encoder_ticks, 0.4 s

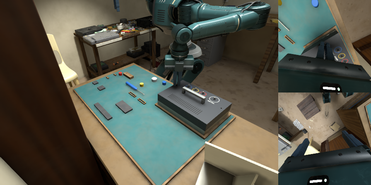R joints 139 52 -109 113 -55 97 -121, 357 -215 307, 0 0 -100, 0 100 0, 110. L joints 84 119 -89 123 -90 84 -108, 219 509 90, 1 1 -100, -93 37 0, 6. Torso joints 357. Base. Camera 501 1058 477, -16 -80 -58, -97 24 -6
3631,2635,806,3339,1422,3157,671,110,3001,3403,1034,3450,1019,3005,822,6,357,0,0,2048

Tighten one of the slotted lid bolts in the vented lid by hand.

3630,2637,805,3340,1421,3155,671,110,3008,3401,1027,3450,1018,3008,234,0,358,0,0,2048
